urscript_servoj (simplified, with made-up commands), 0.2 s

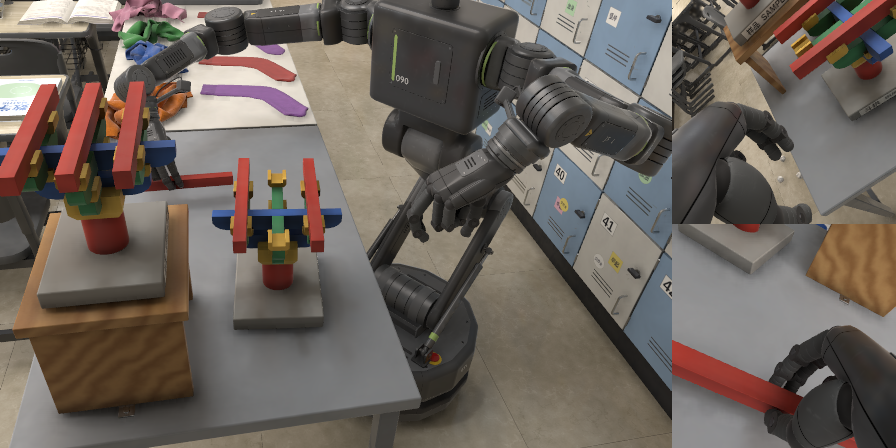R joints 81 53 -84 64 123 -66 -48, 548 -313 862, -21 16 -97, 60 80 0, 15, tips 15 32 124, 24 62 125, 7 62 125, -10 40 63, -21 40 57. L joints 97 62 -70 81 102 -78 -22, 541 350 1072, 0 0 -100, -74 67 0, 50, tips 15 -14 125, 24 -79 125, 7 -79 125, -10 -40 66, -21 -39 59. Torso joints 260. Base. Camera 1171 640 1571, -63 -49 -60, -65 76 5
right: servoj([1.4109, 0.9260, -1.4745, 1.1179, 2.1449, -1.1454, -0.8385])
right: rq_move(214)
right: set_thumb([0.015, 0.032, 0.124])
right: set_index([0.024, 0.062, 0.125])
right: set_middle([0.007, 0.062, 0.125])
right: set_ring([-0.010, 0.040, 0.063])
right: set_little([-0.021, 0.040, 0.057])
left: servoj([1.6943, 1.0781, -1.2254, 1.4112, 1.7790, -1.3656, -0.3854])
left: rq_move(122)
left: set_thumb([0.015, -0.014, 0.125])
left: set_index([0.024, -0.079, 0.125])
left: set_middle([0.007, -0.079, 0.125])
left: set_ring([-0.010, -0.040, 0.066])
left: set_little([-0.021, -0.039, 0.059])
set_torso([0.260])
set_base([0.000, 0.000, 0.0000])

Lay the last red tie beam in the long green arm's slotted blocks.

right: servoj([1.5572, 1.0158, -1.5382, 1.2764, 2.1016, -1.0844, -0.5670])
right: rq_move(254)
right: set_thumb([0.017, 0.046, 0.120])
right: set_index([0.023, 0.054, 0.123])
right: set_middle([0.006, 0.057, 0.122])
right: set_ring([-0.010, 0.040, 0.061])
right: set_little([-0.021, 0.040, 0.055])
left: servoj([1.6968, 1.0780, -1.2247, 1.4112, 1.7790, -1.3677, -0.3847])
set_torso([0.259])
set_base([0.000, 0.000, -0.0003])
